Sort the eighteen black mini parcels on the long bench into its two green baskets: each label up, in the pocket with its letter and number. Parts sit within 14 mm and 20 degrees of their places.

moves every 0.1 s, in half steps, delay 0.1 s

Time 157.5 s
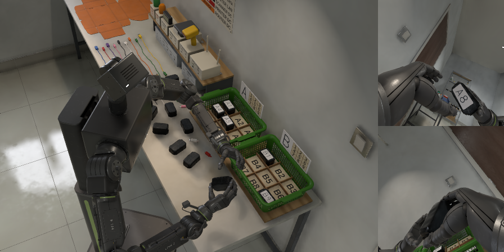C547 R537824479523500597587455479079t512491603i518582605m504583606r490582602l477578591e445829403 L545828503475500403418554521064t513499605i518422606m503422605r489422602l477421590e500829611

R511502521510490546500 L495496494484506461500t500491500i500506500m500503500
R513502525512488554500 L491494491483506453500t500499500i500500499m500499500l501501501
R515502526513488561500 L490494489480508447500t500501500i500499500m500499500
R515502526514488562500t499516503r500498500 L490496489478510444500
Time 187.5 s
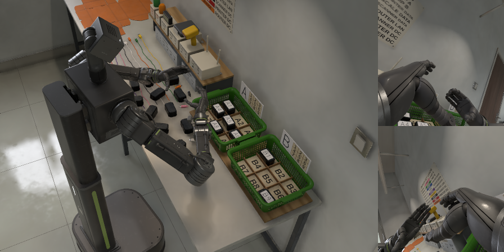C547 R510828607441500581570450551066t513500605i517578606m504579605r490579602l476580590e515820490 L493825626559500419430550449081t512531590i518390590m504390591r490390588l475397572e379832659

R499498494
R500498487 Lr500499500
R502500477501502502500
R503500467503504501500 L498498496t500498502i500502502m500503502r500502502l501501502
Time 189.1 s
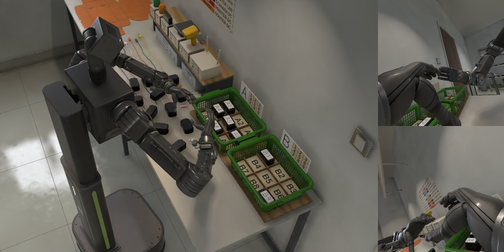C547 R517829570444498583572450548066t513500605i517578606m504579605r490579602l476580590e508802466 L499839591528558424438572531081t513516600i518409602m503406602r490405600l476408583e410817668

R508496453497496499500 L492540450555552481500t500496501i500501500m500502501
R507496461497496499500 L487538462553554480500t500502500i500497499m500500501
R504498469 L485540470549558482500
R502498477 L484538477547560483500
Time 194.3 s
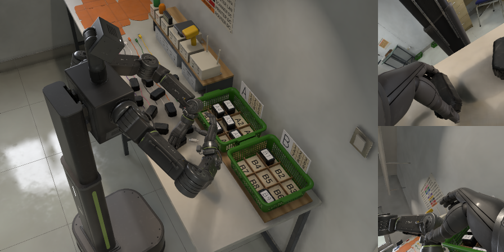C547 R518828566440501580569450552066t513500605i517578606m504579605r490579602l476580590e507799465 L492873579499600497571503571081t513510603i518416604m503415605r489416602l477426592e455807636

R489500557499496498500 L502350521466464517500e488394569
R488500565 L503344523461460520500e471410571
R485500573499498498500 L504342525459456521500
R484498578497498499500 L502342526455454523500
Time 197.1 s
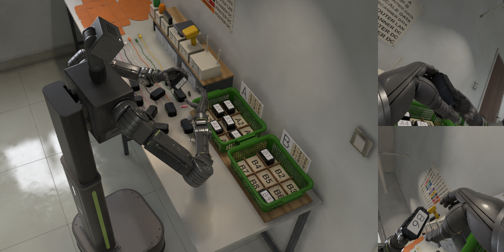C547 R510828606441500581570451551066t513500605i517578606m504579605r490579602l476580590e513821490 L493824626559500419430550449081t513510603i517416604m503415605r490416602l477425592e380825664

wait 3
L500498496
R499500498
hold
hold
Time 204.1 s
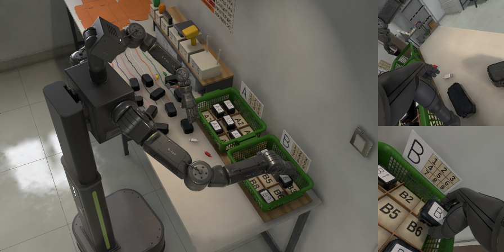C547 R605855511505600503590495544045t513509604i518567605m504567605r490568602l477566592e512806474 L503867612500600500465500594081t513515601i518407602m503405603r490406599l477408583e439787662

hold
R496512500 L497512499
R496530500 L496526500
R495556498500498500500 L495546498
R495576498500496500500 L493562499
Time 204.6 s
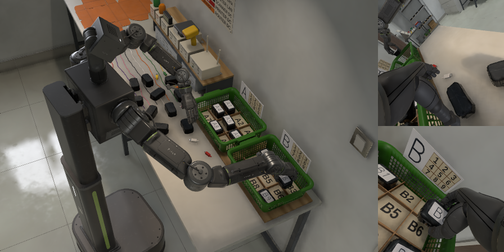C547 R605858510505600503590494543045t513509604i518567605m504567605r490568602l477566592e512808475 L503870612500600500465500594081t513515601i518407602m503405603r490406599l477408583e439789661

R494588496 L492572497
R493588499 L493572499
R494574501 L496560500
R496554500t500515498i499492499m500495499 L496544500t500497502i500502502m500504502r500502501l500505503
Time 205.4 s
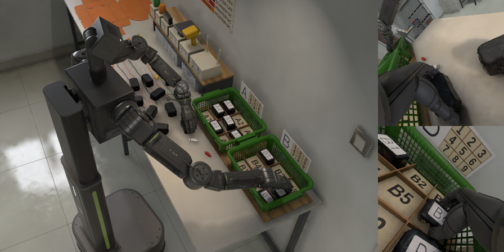C547 R605880510505600503589495545048t513507604i518568605m504568605r490568602l477566592e512817483 L502887612500600500465500594081t513509603i518414604m503415605r490414602l477417588e440801657

R497484499t500498500i500502500m500503500r500503500l500503500 Lt500497501i500504502m500501501r500505500
R498470501t500497500i500503500m500503500r500503500l500503500 L496500502t500488503i500508502m500502501r500501500
R496448502t500497500 Lt500478504i500514503r500501500
R496432502500498500500t500499500r500502500l500503500 L496498500t499480503i500510501m500503500r500501500
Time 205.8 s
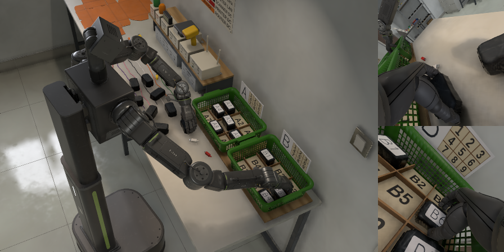C547 R605877510505600503589494545053t513505604i518571605m504572605r490572602l477570592e512816481 L502888612500600500465500594081t513510603i518416605m503416606r490418602l477421590e440801657

R496422500t500501500e502462470 L497488499t499477504i500514501m500508500l500503502
R496420500 L497472499t500479504
R496432500500500500500l500501500 L498450501r500503501
R496446500502500499500l500501500 L496430502499498498500
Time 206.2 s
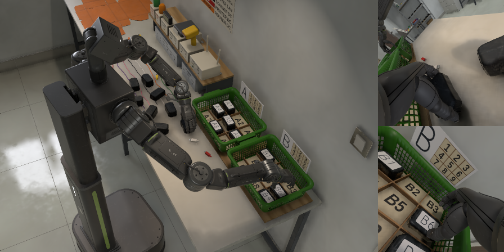C547 R605864510505600502589495546054t513505604i518572605m504572605r490573602l477573592e512809475 L502885612500600500465500594081t513510603i518416605m503416605r489417602l477423591e440798659

R493468508506500495500l500502500 L495410503490494498500
R487482518513502486500 L493394504479490497500
R474486538527500477500 L491380505467484497500r500501500
R458482559537498472500 L489370505460480496500
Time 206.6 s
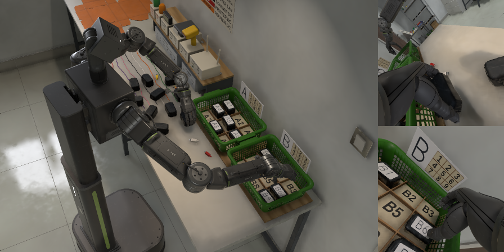C547 R604859512510599507589488545054t513506604i518572605m504572605r490573602l477575592e510807471 L502869612501600493461507592081t513510603i518416605m503416605r489417602l477424591e434790665

R435474585549494473500 L488366506455478496500
R416470604557490475500 L486364507453478495500
R398468613563484483500 L486366507448476495500
R388468615563480492500t500498500i500503500m500503500r500503500l500502499e481476476 L487372509446472496500
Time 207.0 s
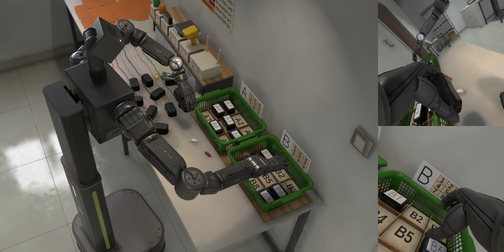C547 R594854528525590535583462541054t513506604i518572605m504572605r490573602l477575592e503804462 L500846612507594468450531581081t513510603i518416605m503416605r489416602l477424591e421787672

R383470609561478500500t500494500i500506500m500506500r500506500l500505498e497466486 L486388512443470498500
R377474606557476507500e502478495 L483408515443468498500
R372478606556472512500e504494503 L481440521442466500500
R372482606555466515500 L481474525443464502500
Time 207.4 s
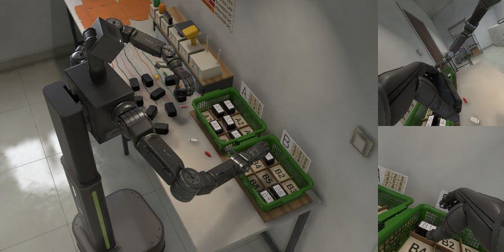C547 R574849547518572568578448534064t513501604i518578605m504578605r490578602l477578591e502800460 L498826613517579441438555556081t513510603i518416605m503416605r489416602l477424591e407792676

R374482609552462518500 L481508528442462505500t499478504r501502500
R378484612548460520500 L481532530443462507500
R381480615546460524500 L482540531442464509500
R384476615544460525500 L484534531442466509500
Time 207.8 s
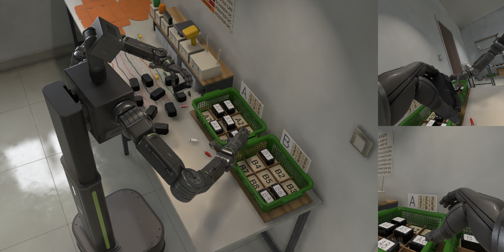C547 R552846567494548587577446535066t513500604i518578605m504578605r490579602l477578590e503808465 L496826617531556423428566520081t512511603i518416605m503416605r490416602l477424591e395806674

R386468616540460525500 L485520528441468508500
R390460615537460524500 L486506525442468505500
R391454612534460523500 L487496522444470504500
R393450606531460522500 L489490522445472503500
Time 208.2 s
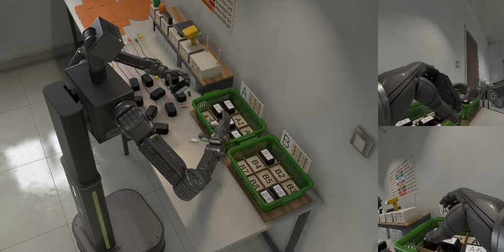C547 R532840587467523592576449540066t513500604i518578605m504578605r490579602l477578590e506818475 L494828622544529415425563482081t512511603i518416605m503416605r490416602l477424591e386820669

R401450593527462518500 L491488518452476502500t501477504i499513501r500503501
R414454578522466516500 L491486513461482502500
R432464557514474511500 L493488508470486502500
R451474541511482508500 L496488505478490500500
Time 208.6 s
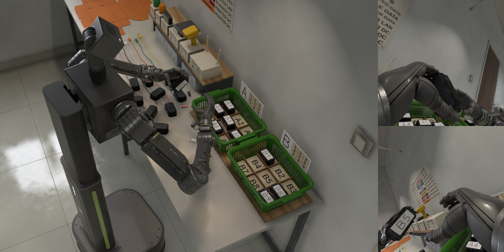C547 R515831603446504584572450548066t513500604i518578605m504578605r490579602l477578590e509824486 L493825625556507417428553456081t513510603i517416604m503416605r490417602l477424591e380828663

R471484522
hold
R496496502500498500500
hold
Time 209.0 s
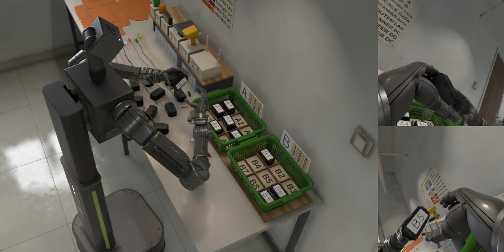C547 R510828607442500581570450551066t513500604i518578605m504578605r490579602l477578590e510826489 L493824626558501419429550450081t513510603i517416604m503416605r490417602l477424591e379830661

hold
hold
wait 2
R498500496
R500500496
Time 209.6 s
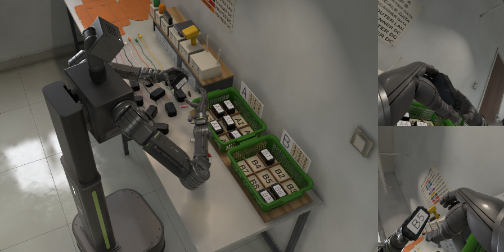C547 R510828607441500581570450551066t513500604i518578605m504578605r490579602l477578590e510825489 L493824626558500419430550450081t513510603i517416604m503416605r490417602l477424591e379830661

hold
hold
hold
R496498500504500495500 L501500497496500506500
R496498500508500489500 L504500494490500512500
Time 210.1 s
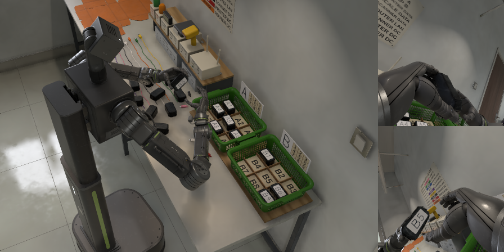C547 R510828606441500581570450551066t513500604i518578605m504578605r490579602l477578590e510825489 L493824626558500419429550450081t513510603i517416604m503416605r490417602l477424591e379830661

R495498503513500482500 L506500490484500522500
R493496504519500475500 L512500487480500531500
R491496505524500468500 L516502483475500540500
R489496505528500459500 L520502478470500547500
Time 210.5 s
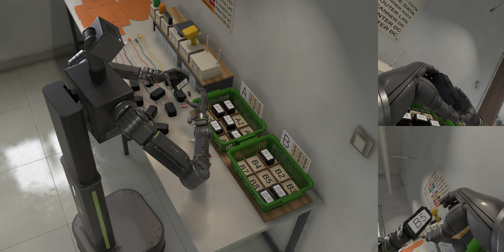C547 R509828607441500581564438546066t513500604i518578605m504578605r490579602l477578590e510827492 L495824624558501419423534445081t513510603i517416604m503416605r490417602l477424591e380830661

R488496506533500454500 L522502477466500551500
R486494507535500451500 L522502477466500551500
R486494507535500451500 L519502479470500547500
R487494509533500454500 L516500483475500540500t499479504i500514502m501508500r500502500
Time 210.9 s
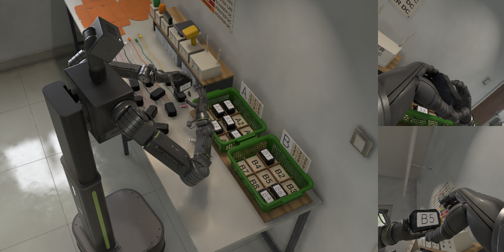C547 R508827608441500581543415531066t513500604i518578605m504578605r490579602l477578590e510830498 L499825621558501418418498442081t513510603i517416604m503416605r490417602l477424591e383831661

R483496515527500461500 L511500486480500531500
R480496522519500472500 L508498489486500521500
R475496526512500485500 L504498494492500511500
R477496525505500493500t500503500i500497500m500497500r500497500l500497501
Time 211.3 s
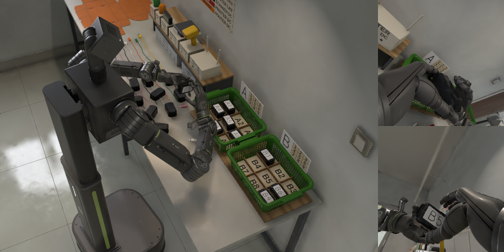C547 R505827611442500581523404517066t513500604i518578605m504578605r490579602l477578590e510832505 L501826618557502418421476444081t512511603i518416604m504416605r489416602l477424591e386832660

R483498520t500509500i500492500m500492500r500492500l500491501
R490500512t500512500i500488500m500488500r500488500l500488501
R495500503t500512500i500488500m500488500r500488500l499489500
Rt500511500i500488500m500488500r500488500l499492500 Lt501483504i500511502m500506500
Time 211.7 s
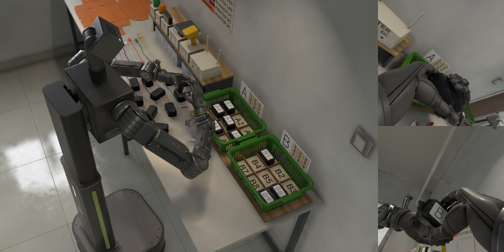C547 R502827615441500581521403515048t513508605i518569605m504570606r490570602l477568592e510833508 L502826618557502418421475444081t511511603i518416604m504415605r489416602l477424591e386832660

R498500496t500503500i500499500m500500499r500500499l500501500 L498498496500500500500t501495502i500504501m500502500r500501500
R500500496t501512499i500498500m500500499r500499500l501500500 L500498496t501500500i500499500m500499500r500499500
Rt501520497i500495499m500499498r500499499 Lt501501500i500499500l500499499
Ri500492499m500496499r500498500l501500500 L501498497t500501500i500498500m501498500r500498500l500498499
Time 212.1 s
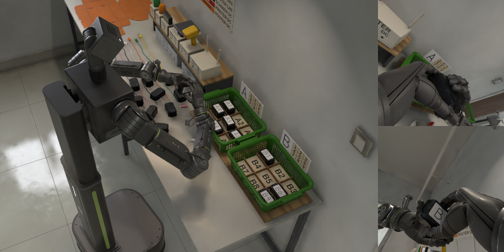C547 R502827615442500581521403515047t513509605i518568606m504569605r489569602l477567592e510833507 L502826618557502418421475444081t512512602i517414604m503414605r489415602l477424591e387832660

Rt500520497i500489498m500493499 Lt500502499i500498500m501497500r500497500l500497499
R500498496t500519497l500499500 L498498501t500505497i501495499m500494499r500492499l500495498
R505498488l500499500 L489498510t500508495i501490496m500491497r500489496l500491496
R515500477498500501500 L483500520502500499500t500505497i500492496l500486491
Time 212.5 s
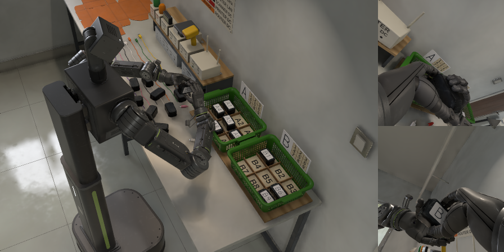C547 R503827614442500581521403515045t513510605i518568605m504568605r489569602l477567592e510833507 L502825618557502418421475444081t512516601i518410604m504410605r489410602l477420590e386831660

R531506464492508502500 L480512526513502491500t501500499
R548512453481518503500e508474440 L481526528526506480500t502498501i500499499
R567520441471530504500 L482542527543508469500l499495496
R583524433462538504500 L485550528551510463500t499502499i500503502m500503501r500502502l499500500
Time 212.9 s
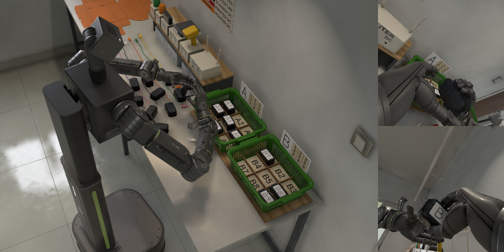C547 R509828608447506585523405521045t513510605i518568605m504568605r489568602l477567592e511829497 L499828623556506417418486444081t513518599i518404600m504404602r489403598l477409583e383825665

R592528426457544504500 L485556532558512459500t499499500r500503502
R598530423453546504500 L484556535560516460500t499498501i500503502e515458526
R598530423451546505500 L484554539562522464500t500497502e522458525
R599528425451546505500 L483552542563528470500t500499500i500502500e530458523
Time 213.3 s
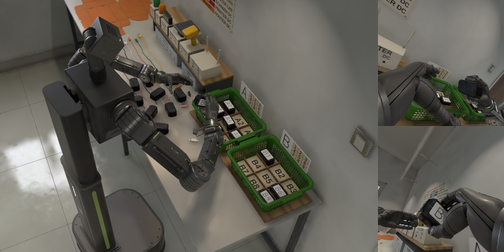C547 R527834596470528591534414538045t513510605i518568605m504568605r489568602l477567592e509820480 L496839629553522418416525452081t513517600i518407602m504407603r489406600l477410585e384817670

R597526426451546505500t499519497 L486546548564532476500t500494502i500505501m500502501e538448526
R595524427449546506500 L486542552564536481500t500498501i500500499m499500500l499497498
R595522427446546505500 L489536553563540488500i500498500m500499500
R595520427446544505500 L490534555563542492500m500499500
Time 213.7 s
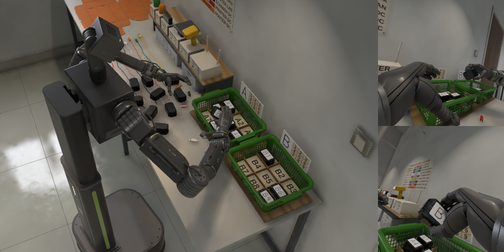C547 R545840583493555583549429551045t513510604i518568605m504568605r489568602l477567592e507810470 L494848637542546422416551485081t513513601i518409602m503408604r489406600l476409584e391809674

R596520424445542506500 L492532556563542497500i500499500
R597522417446540508500 L496530554562544498500
R596522411446538509500 L499530555563544499500
R594522407447536511500 L500530552564546501500
